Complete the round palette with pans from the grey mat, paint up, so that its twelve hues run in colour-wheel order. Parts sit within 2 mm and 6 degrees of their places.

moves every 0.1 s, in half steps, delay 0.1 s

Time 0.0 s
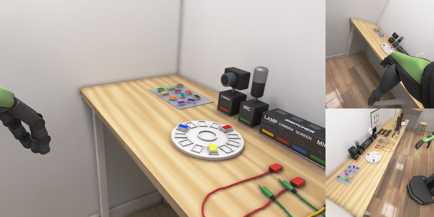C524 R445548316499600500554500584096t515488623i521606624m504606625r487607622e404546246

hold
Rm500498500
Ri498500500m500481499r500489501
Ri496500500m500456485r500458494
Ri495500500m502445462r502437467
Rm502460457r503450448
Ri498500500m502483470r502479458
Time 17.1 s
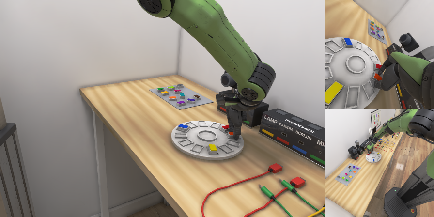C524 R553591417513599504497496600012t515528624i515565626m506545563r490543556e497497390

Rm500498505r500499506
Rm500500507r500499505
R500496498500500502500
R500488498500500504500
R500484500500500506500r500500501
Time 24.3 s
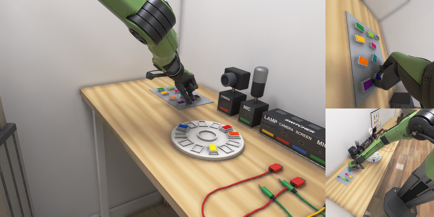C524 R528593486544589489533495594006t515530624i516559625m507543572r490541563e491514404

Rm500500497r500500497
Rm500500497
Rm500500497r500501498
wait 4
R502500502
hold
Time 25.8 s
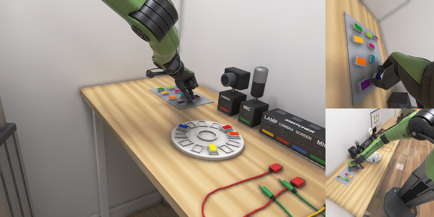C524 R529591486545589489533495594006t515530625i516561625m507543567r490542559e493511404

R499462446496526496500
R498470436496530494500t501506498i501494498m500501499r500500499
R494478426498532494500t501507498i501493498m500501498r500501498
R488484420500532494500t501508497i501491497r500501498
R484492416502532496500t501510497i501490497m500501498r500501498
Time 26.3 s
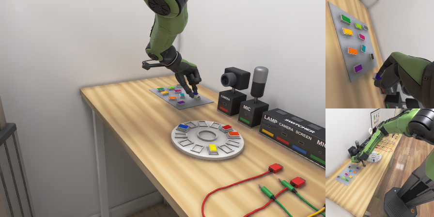C524 R528581470545586476555495584007t515531624i516560625m507544566r490542558e501496401

R482500412504534498500t501511497i501489496
R484510408504534498500t501512497i502488496m500500498
R488516408504534498500r500500499
R492520418504530500500t501510497i502490497
R494522432502524502500t501509497i501492497
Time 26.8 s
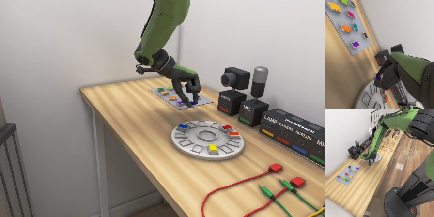C524 R525581445538586466578490562006t515531624i516560625m507545563r490543556e504487397

R495526452502516504500t500505499i500496499
R497526472502510506500m500500501r500500501
R498518490m500500502r500500502
R498506498500502502500t501505499
hold
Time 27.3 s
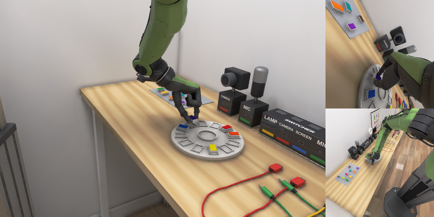C524 R524587433530588464586491551007t515531624i516561625m507545563r490543557e501490391

hold
R500508500500498502500
R500516500500498506500
R500516500
R500512502498500502500
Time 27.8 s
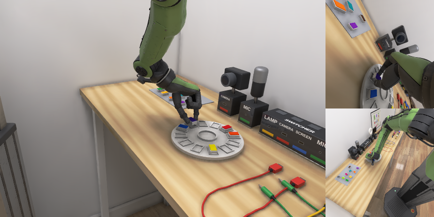C524 R523589433529589464586493551007t515531624i516561625m507545564r490543558e500492390

R498508500498500502500
R500504500
R500502500
hold
Ri501493498m500500501r500499501
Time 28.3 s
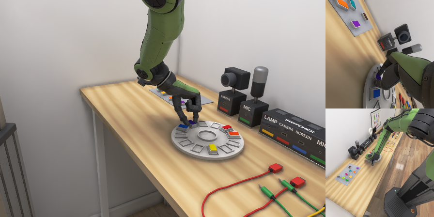C524 R523591434528589463586495551007t515531624i516561625m507545564r490543558e499494389

Rt501506498i501492497r500499500
Rt501505499i501493498m499500500r500500499
Rt500502500i500498500m500500499r500501499
Rt500499500i500501500r500501500
Rt500498500i500503500
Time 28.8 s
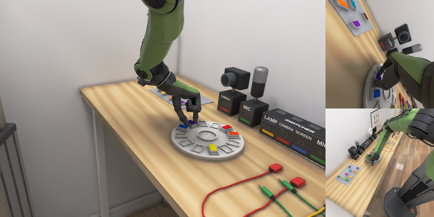C524 R523591434527589463586495551007t514530624i516561625m506545565r490543557e498495389

Rt501497500i500504500
Rt501496500i500504500
Rt501496500
Rt501496500
R500498500t501496500
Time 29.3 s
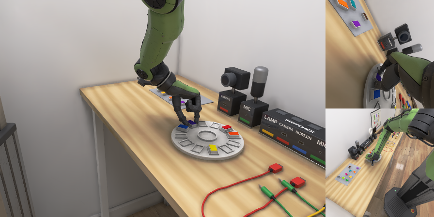C524 R523591434527589463586495551013t514527624i516566625m507545564r490543558e498495389

R500492500500500498500
R500486500
R500484500500500496500t500501500i500501500m500499504r500498503
R498486500m500499507r500499505
Rt500502501m499499507r500499505
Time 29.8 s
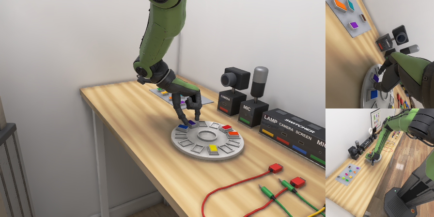C524 R523589433529588463586493551016t515524624i516566625m507544565r490542558e500492390

R500498502500500500500m499500505r500499505
hold
R500500500i499500500m500500502
R500498500500500500500t500496500i499504500m500500502r500500501
R500488506502500498500t500490500i500510500
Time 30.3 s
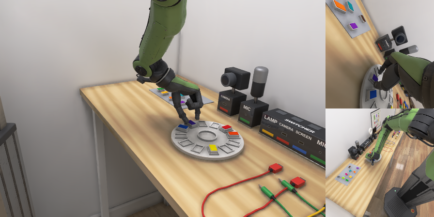C524 R523588434530588463585493551014t515526625i515568625m506543573r490541565e500491390

R496478516504500496500i500509500
R491476536510502496500
R489478554518504498500
R486480568526506503500
R484482574530506507500
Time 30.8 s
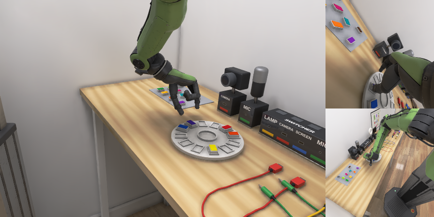C524 R522583441531590470586487549029t515516625i515577625m506543574r490541566e502489394

R480484574532506509500
R480486570532508509500
R482490568530510511500
R486492568530508513500
R490498570530508513500
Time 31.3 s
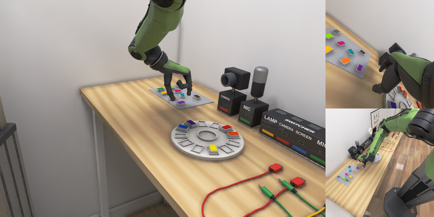C524 R516580464521598498591481537029t515516625i515577625m506543574r490541566e501494397

R494504574530508515500
R492508572530506517500
R490510566528506517500
R491514556524508517500
R491516546520508514500
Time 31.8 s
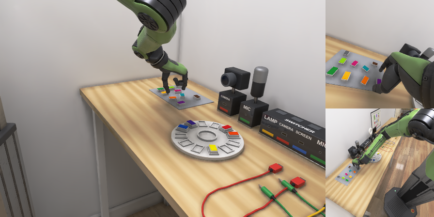C524 R513582484507597523596487525029t515516625i515577625m506543574r490541566e496505399

R493520530514506512500
R496522518508504508500
R500514508504502504500
R500504502502500502500
hold
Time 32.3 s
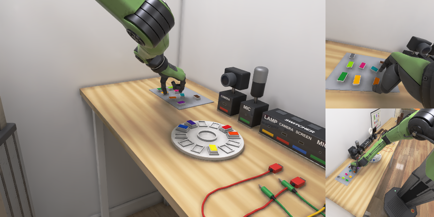C524 R511587490500595532598493520029t515516625i515577625m506543574r490541566e490514401

hold
R500500500
R500506500e500506500
R500514500e500514500
R500516500e500516500
Re502510500
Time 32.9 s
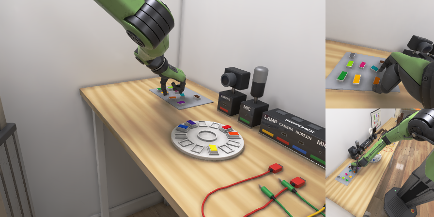C524 R511588490500595532598493520029t515516625i515577625m506543574r490541566e490516401

R498502500
hold
hold
Rt500502500i500499500
R500506500t500506500i500497500
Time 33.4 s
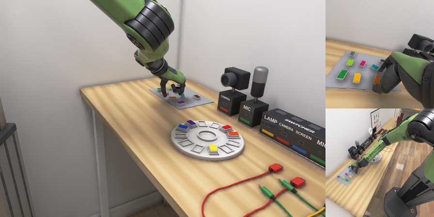C524 R511589490500595532598493520029t515516625i515577625m506543574r490541566e490517401

R500514500t500510499i500493499m500500498r500500498
R500514500500500502500t500500499i500498500m500501500r500499500
R500512500t500497500m500500501
R500508500m500500501r500500501
R500504500500500500500i500501500
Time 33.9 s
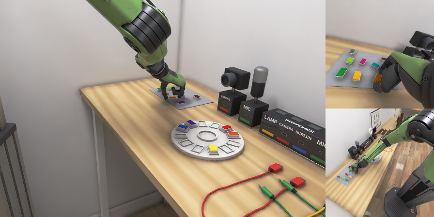C524 R511593490498595532598495521024t515520624i515574625m506543574r490540566e489519401

R500502500
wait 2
Rt500505500i500496500
Rt500506500i500495500
Rt500506500i500495500
Rt500505500i500495500
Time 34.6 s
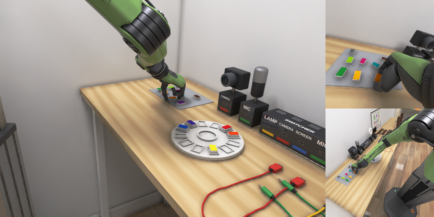C524 R511593490498595532598495521022t515521625i515573625m506543574r490540566e488519401

Rt500505500i500495500
Rt500505500i500495500
Rt500503499i500497499
Rt501508498i501492498m500500498r500500498
Rt501513496i502487496m500500497r500500497
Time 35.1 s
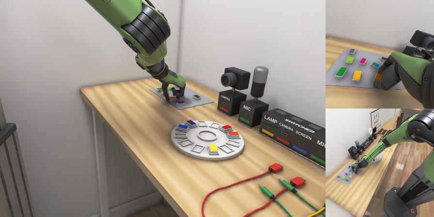C524 R511593490498595532598495521014t515527625i515568626m506543574r490540566e488519401

Rm500500497r500500497
Rt501514496i501486496m500500497r500500497
Rm500500497r500500497
Rm500500497
Rm500500497r500501497
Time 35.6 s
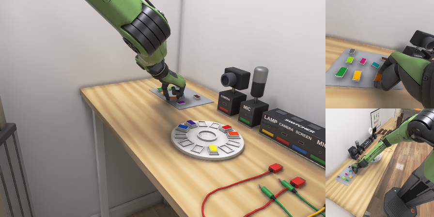C524 R511593490498595532598495521012t515528624i515567625m506543569r490540561e488519401

hold
Rm500500497r500501497
R500490500e500492500
R500474500e500474500
R500458500m500501498r500501499e502460500
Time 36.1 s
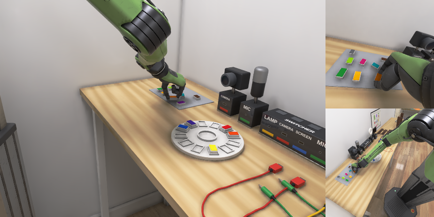C524 R511591490499595532598495521012t515528624i515567625m506543565r490542557e489519401

R500450500e504452500
R500448500e504452500
R500452500e502454500
R500464500e496462502
R500480500e494478502
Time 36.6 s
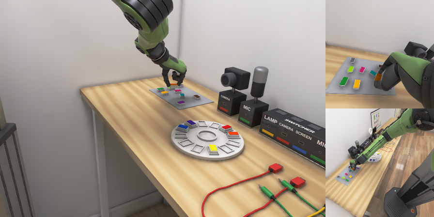C524 R511578490499595532598494520013t515528624i515567625m506544563r490543556e489506401

hold
hold
hold
hold
R500500498t500513497m500501499
R506500486498504500500
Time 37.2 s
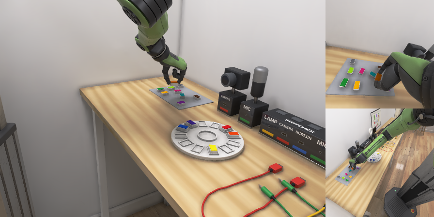C524 R511577490498595532598495521013t515528624i515567625m506544563r490543556e489503401

R513500470498508500500
R523500453498510498500
R534500437496514498500
R540502423494518496500
R542502413494520496500
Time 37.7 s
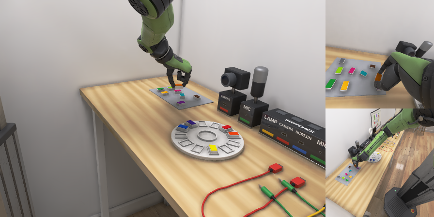C524 R517577480502595530599494513014t514528624i515567625m506545562r490543556e493497398

R544504409496520496500
R544504407496522496500
R544506407498522496500
R544508407500522498500
R544508405502522498500
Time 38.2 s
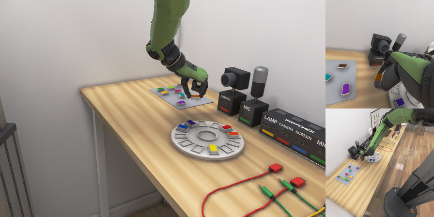C524 R528578458511596526599490495014t514528624i515567625m506545562r490543556e499482393

R544508405502524498500
R542510407500522498500
R542510405500522498500
R538512403500522498500
R534514405500520500500
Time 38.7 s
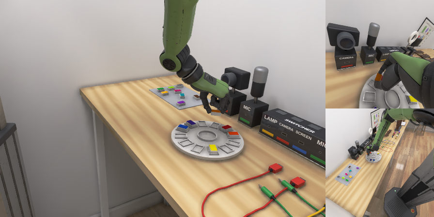C524 R542580429518595524595489472014t514528624i515567625m506545562r490543556e501475389

R528516411502520502500
R522518423504518502500
R513520446504514504500
R505520472506508504500
R500512490504504504500
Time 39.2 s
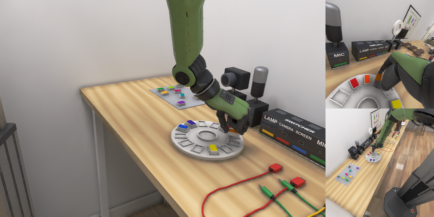C524 R550585408520595523589492456014t514528624i515567625m506545562r490543556e498477382

hold
hold
R500508500
R500516500
R500516500
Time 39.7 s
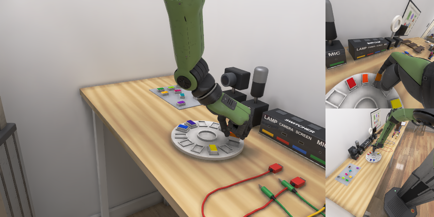C524 R550587407519595525589494455014t514528624i515567625m506545562r490543556e496479381

R498512500
R498508502500500500500
R500504500
R500502500
hold
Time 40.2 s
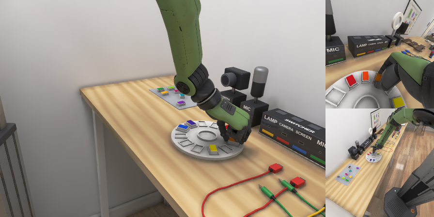C524 R550591407518595524589495454014t514528624i515567625m506545562r490543556e494483380

hold
Rt500507499i501493499
Rt499500500i500500501
Rt500499500i500501500
Rt500497500i500502500
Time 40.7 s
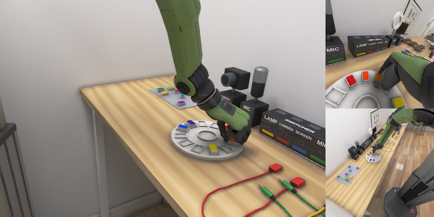C524 R550591407518595524589495454015t514527625i515568626m506545562r490543556e494483380

Rt500496499i500503499
Rt500494500i500505500m500499503r500499502
Ri500503500m500498507r500499505
Rt501498500m500498507r500498506
Rm500499507r500499506
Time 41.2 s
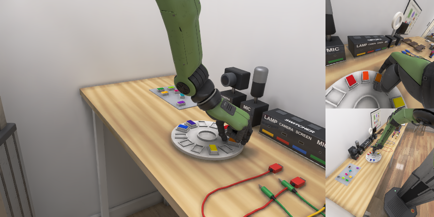C524 R550591407518595524589495454023t514521624i515573625m506544565r490542558e494483380

Rm500500505r500499505
Rm500501503
Rm500501502
hold
R500492502
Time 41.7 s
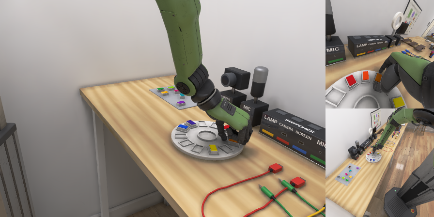C524 R550591407518595524589495454023t515521624i515573625m506544573r490540566e494483380

R498480508498496498500m500500501
R497472526496494496500
R495472550496490494500
R488474572496488494500
R480478588496486494500
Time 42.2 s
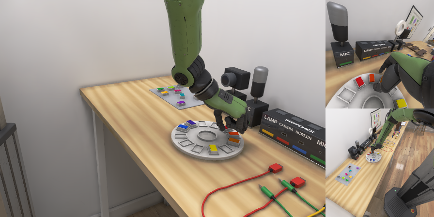C524 R549585414520595523591490460023t515521624i515573625m506543574r490540566e497478383

R472482595496484494500
R464484595496486496500
R458486593494486496500
R452490593492488498500
R452492593492488500500
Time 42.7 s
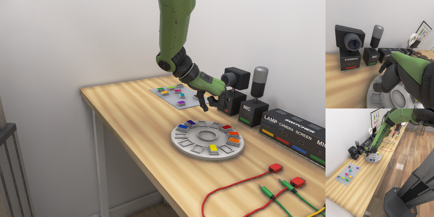C524 R540581440522595521595484473023t515520624i515573625m506543574r490540566e499482389

R452492591492488502500
R458496593492488504500
R464500595494488506500
R472502597496486506500
R478504599496486508500
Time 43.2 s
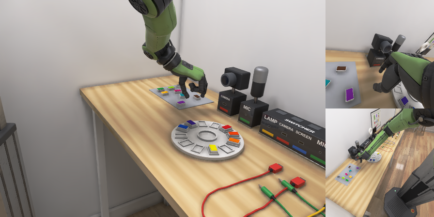C524 R528580465518597517598485485023t515520624i515573625m506543574r490540566e492497396

R482508600498486508500
R484512600500486510500
R486518594498486510500
R488522582498486510500
R491526560500490508500
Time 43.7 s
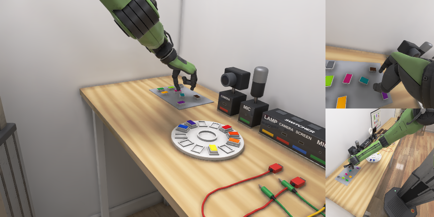C524 R522584492507599515600494499023t515520624i515573625m506543574r490540566e482512414

R495532532500494508500
R498526512
hold
hold
R500500500
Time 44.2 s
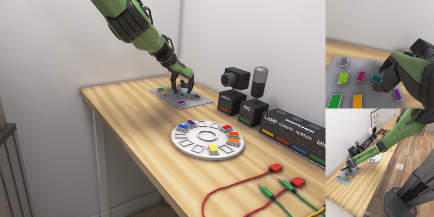C524 R521589499501599515600498503023t515520624i515573625m506543574r490540566e477516423

R500500500500500500500
R500506500t500504500i500495500
R500516500500500502500
R500518500t500504500i500495500
R500512500500500502500t500504500i500495500
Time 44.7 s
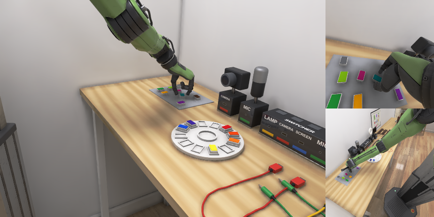C524 R521592499500599515600499503017t515524624i515569625m506543574r490540566e476516424

R500508500i500495500
Rt500503500i501494500
Rt500504500i501494500
Rt500504500i501494500
Rt500504500i500494500
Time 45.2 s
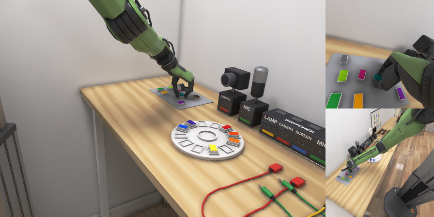C524 R521593499499599515600500503009t515529624i516561626m506544574r490540566e475517425

Rt500501500i500497499
Rt500507498i501493497m500500498r500500499
Rt501512496i502488495m500500497r500500497
Rt501514496i502488496m500500497
R500490498500498498500t501514496i502487496m500500497r500500497
